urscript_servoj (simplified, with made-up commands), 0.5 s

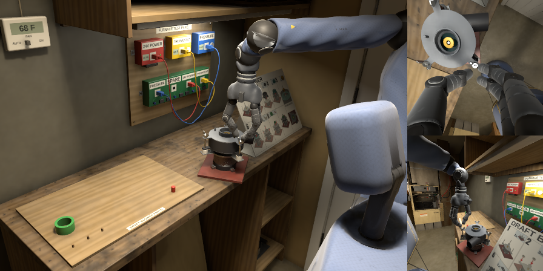R joints 168 40 -138 119 -77 52 -49, 547 -300 183, 0 0 -100, -94 -34 0, 9, tips 0 -16 176, 15 15 178, -15 15 178. Torso joints 358. Base. Camera -30 583 654, 58 -70 -42, -76 -65 4
servoj([2.9288, 0.6951, -2.4000, 2.0816, -1.3488, 0.9000, -0.8600])
rq_move(240)
set_thumb([0.000, -0.016, 0.176])
set_index([0.015, 0.015, 0.178])
set_middle([-0.015, 0.015, 0.178])
set_torso([0.358])
set_base([0.000, 0.000, 0.0000])

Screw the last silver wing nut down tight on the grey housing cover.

servoj([2.8952, 0.7209, -2.3829, 2.1015, -1.3462, 0.8654, -0.5530])
set_thumb([0.000, -0.016, 0.177])
set_base([0.000, 0.000, -0.0002])
